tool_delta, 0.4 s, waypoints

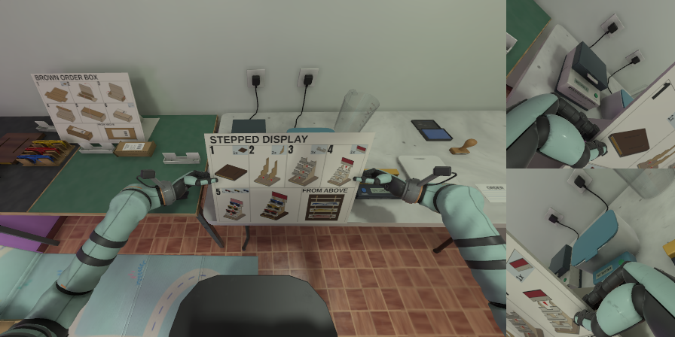R 277 418 270, -100 0 1, 0 50 87, 0, tips 13 29 103, 18 38 104, 6 40 104. L -118 419 271, 100 1 0, 0 -50 -87, 0, tips 13 -31 104, 18 -40 105, 6 -41 104. Base. Head 0 45. Camera 1336, -2 81 59, 100 2 0

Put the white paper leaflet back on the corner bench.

R505484590501499500500t504528486i497480488m498493495 L503517409500501500500t504472485i497519489m498508495 B500499500
